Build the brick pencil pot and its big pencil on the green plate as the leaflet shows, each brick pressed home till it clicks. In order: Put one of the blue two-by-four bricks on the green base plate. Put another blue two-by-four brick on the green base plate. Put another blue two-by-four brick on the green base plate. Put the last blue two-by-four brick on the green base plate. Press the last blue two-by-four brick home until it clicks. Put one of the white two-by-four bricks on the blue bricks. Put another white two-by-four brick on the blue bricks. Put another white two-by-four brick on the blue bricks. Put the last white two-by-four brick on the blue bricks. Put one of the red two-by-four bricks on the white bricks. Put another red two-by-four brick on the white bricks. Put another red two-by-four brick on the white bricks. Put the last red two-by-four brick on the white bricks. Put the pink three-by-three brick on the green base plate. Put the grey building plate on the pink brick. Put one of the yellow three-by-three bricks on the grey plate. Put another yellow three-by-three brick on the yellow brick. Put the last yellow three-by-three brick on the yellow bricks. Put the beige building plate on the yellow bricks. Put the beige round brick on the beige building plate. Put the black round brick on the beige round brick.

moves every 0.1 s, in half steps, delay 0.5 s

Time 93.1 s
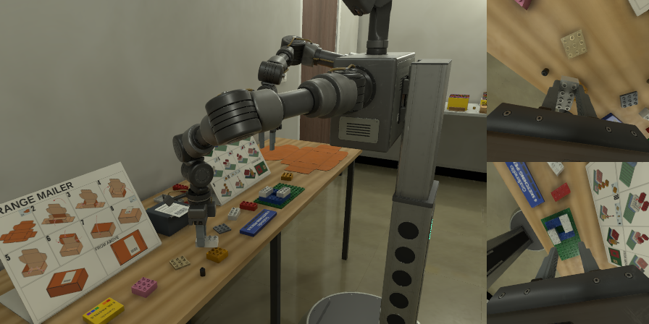C519 R523598598500600500426500567039e555504648 L470639488499600500505501600030e492538443

R538416563500510500500 L559498602500516498500
R534424560500510500500 L559500602500516498500e464506617
R526442552500508498500e561460521 L558502603500516500500e470506627
R519464538500506498500e548462506 L557500603500514500500e479508631
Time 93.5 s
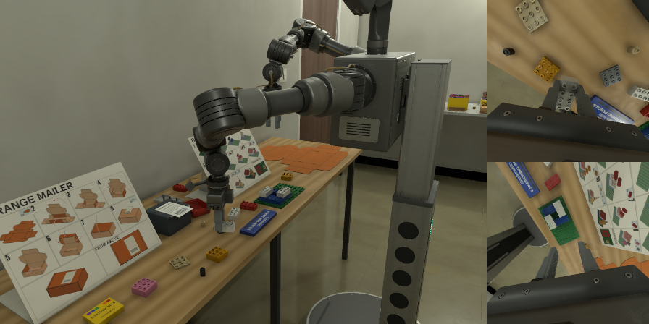C519 R531578613500600500432500574039e569489658 L483639511499600500518500598030e483540458

R511482521e529476499 L559502602500514500500e490512631
Re513490499 L558502599500516500500e498510630
L557502601500516500500e507508630
L557502603500516498500
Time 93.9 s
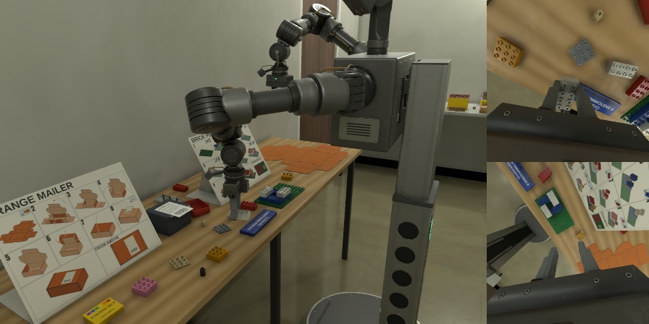C519 R537563624499600500437499578039e584478665 L494639529500600500528500596030e475541482

L558504603500516498500
L559504602502516500500
L556504597502516500500
L552506589502514500500
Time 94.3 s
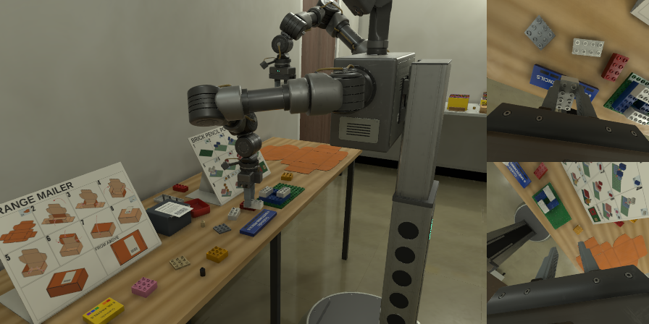C519 R539560628500600500438500579039e588475665 L505639550500600500538500593030e475543509

L542508572500510500500
L530510551500508500500
L514506526
L504502509
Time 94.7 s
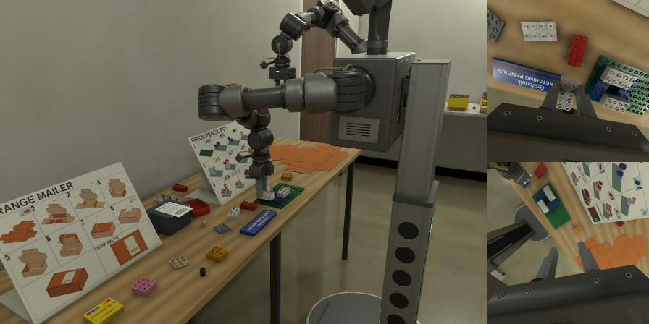C519 R539560628500600500438500579039e588475665 L517640571500600500548500588030e481546533

hold
hold
hold
L500512498
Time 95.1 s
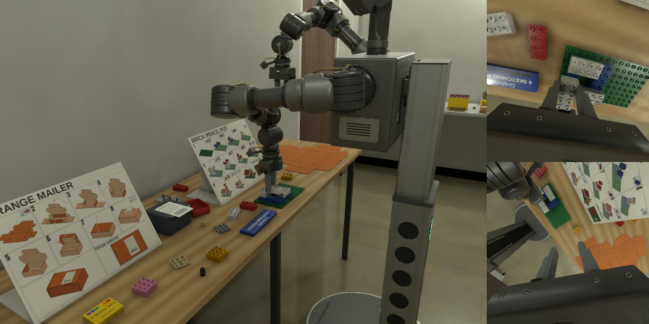C519 R539560628500600500438500579039e588475665 L525642584500600500554500584030e487548545

L500524498e503510503
L498528500e505516503
L497524503e505516503
L499518504
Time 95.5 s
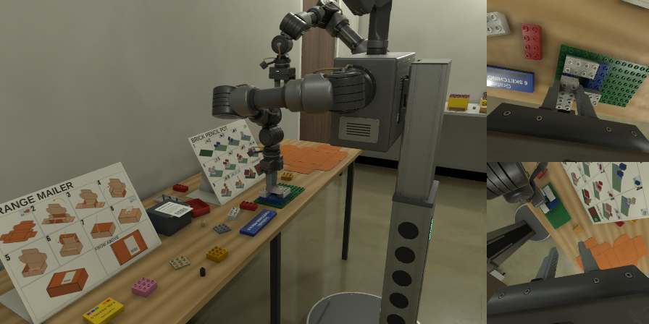C519 R539560628500600500438500579039e588475665 L525642584500600500554500584030e487548545

L500512502
L500508500
L500508498
hold
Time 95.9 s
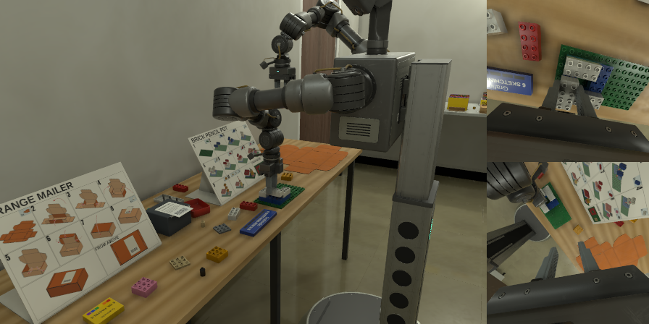C519 R539560628500600500438500579039e588475665 L525646584500600500554500584030e487551545

hold
L500506498500500500511
hold
hold
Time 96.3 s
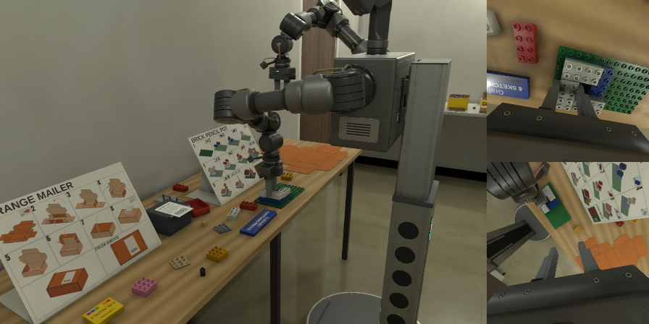C519 R539560628500600500438500579039e588475665 L525648585500600500554500584030e488552545

hold
L502496500
L502488500
L500478500
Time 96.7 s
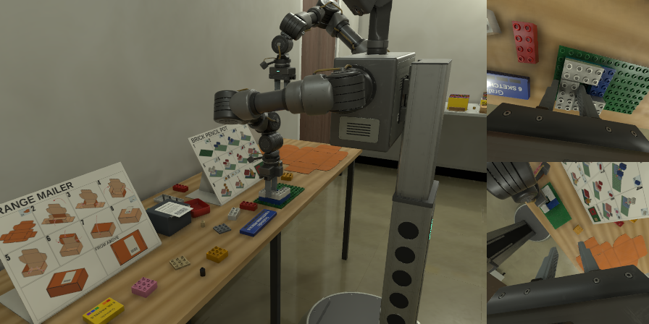C519 R539560628500600500438500579039e588475665 L525649585500600500554500584041e488553545

L500470500
L500466500
L500476500
L500490500
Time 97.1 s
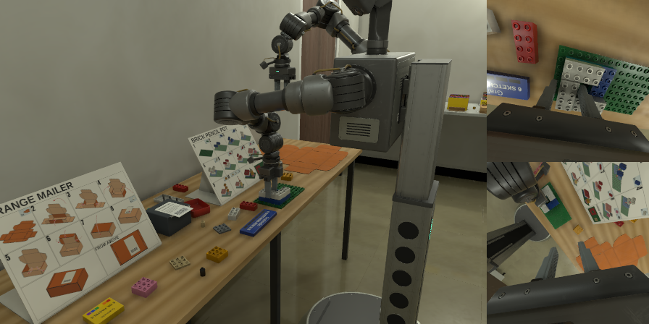C519 R539560628500600500438500579039e588475665 L525648585500600500554500584041e488552545

hold
hold
L507500496500500500460
L513500491
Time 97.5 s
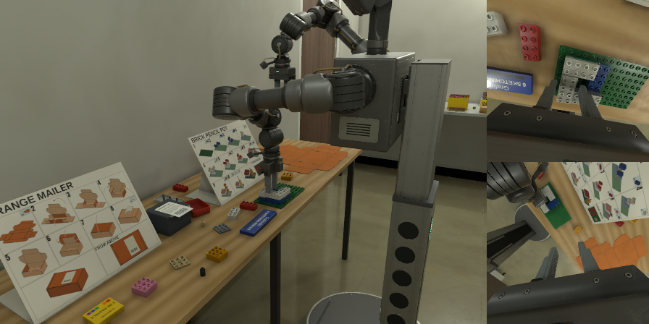C519 R539560628500600500438500579039e588475665 L525642585500600500554500584041e487548545

L515504489
L512506493
L507510496
L502512499
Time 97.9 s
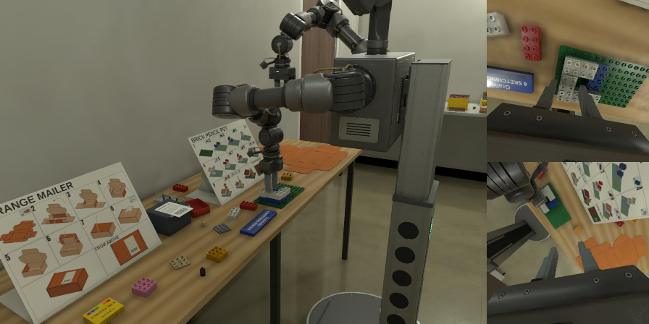C519 R539560628500600500438500579039e588475665 L526642584500600500554500584030e487548545

L502518499
L502522499
L502528499
L502532500
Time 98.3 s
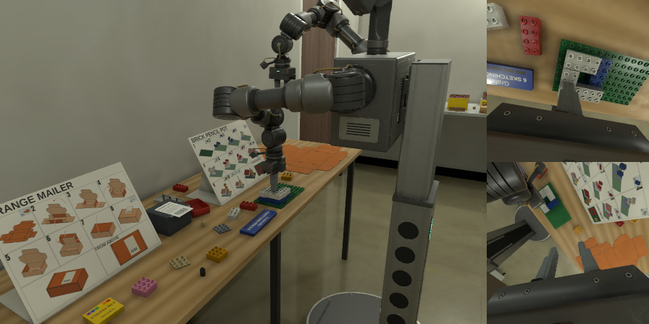C519 R539560628500600500438500579039e588475665 L528644583500600500554500584000e487549546

hold
hold
L502516500
L502504499
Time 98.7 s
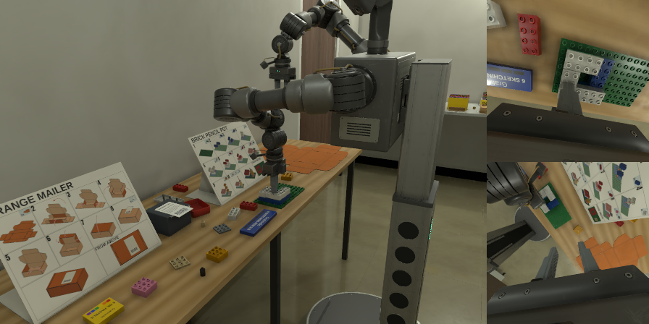C519 R540560627500600500438500579039e588475665 L528645583499600500554500584000e488551546

L502502499
hold
hold
hold
